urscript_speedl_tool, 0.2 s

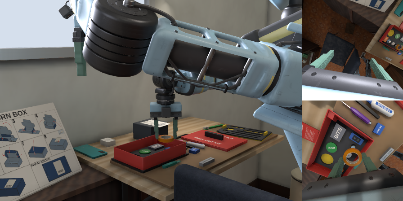R 52 338 1103, 1 100 0, 100 -1 0, 54. L -122 63 741, -1 100 0, 51 0 86, 110. Base. Camera 438, 0 19 98, 100 1 0

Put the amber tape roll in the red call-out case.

speedl(in_tool([-0.027, -0.188, 0.001, 0.00, 0.00, 0.00]), a=5) # right
rq_move(133) # right
speedl(in_tool([0.000, 0.000, 0.000, 0.00, 0.00, 0.00]), a=5) # left
rq_move(0) # left
set_base([0.000, 0.000, 0.00])
